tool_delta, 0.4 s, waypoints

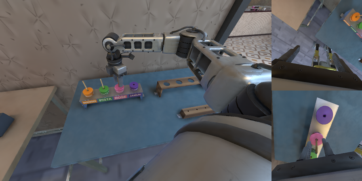R -95 352 402, 0 100 0, 66 0 -75, 36. L -336 142 71, 0 100 0, 82 0 58, 110. Base. Head -35 46. Camera 494, 0 72 70, 100 0 0

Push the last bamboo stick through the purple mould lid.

R514516348 L500500500 B500500500
